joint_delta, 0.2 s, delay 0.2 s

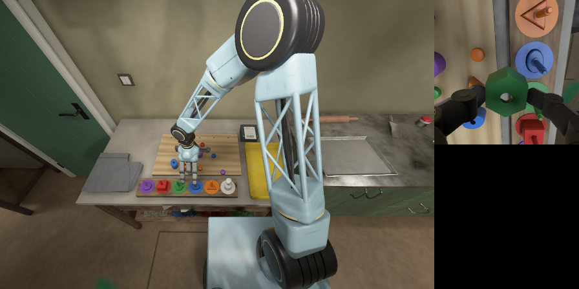R joints -15 32 29 123 -29 32 -110, 475 333 172, 0 0 -100, -100 9 0, 46, tips 0 -36 176, 30 103 174, 0 33 178, -30 97 175. Torso joints 629. Base. Camera 16 203 924, 62 0 -78, 0 -100 0

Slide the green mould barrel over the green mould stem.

R402529498477479503569485t500512497i500505497m500481495r500497501 B500500500
